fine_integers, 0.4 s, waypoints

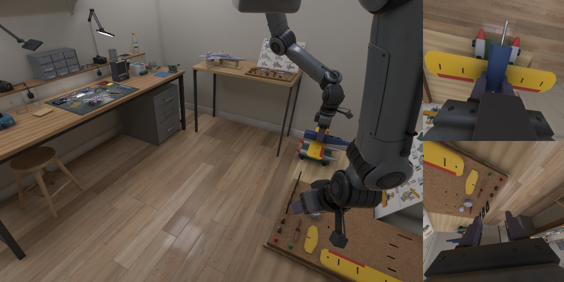R 98 -448 1038, -6 52 -85, -99 -12 0, 52. L 361 70 940, 1 -1 -100, 48 87 0, 32. Base. Camera -165 -885 1534, 1 84 -55, 100 0 1
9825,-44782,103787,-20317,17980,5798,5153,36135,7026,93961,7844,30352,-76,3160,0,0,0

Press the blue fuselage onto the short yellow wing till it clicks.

9855,-44772,103734,-20317,17979,5797,5153,36144,7005,93722,7849,30345,-78,4760,-9,-6,2
